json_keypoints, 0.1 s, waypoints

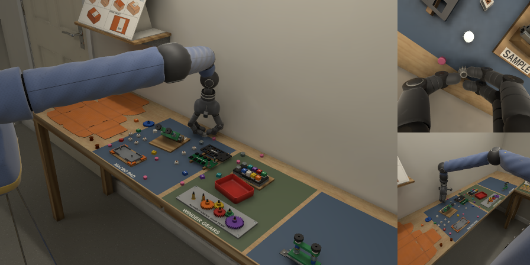R 918 111 812, -1 10 -99, -83 55 7, 6, tips 0 -17 158, 15 15 160, -15 9 160. Base. Camera 224 -1320 1699, 37 79 -49, 91 -42 1
{"arm": {"points": [919.3, 98.6, 930.9, 928.9, 103.7, 810.6, 906.8, 118.2, 812.4], "thumb": [0.0, -17.2, 158.4], "index": [15.2, 14.7, 160.2], "middle": [-15.2, 8.8, 159.6]}, "base": [0.0, 0.0, 0.000]}

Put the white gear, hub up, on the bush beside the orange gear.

{"arm": {"points": [918.9, 98.6, 938.6, 928.1, 104.3, 818.5, 908.2, 117.0, 820.0], "thumb": [0.0, -15.3, 157.8], "index": [15.2, 12.7, 159.6], "middle": [-15.2, 8.3, 159.5]}}
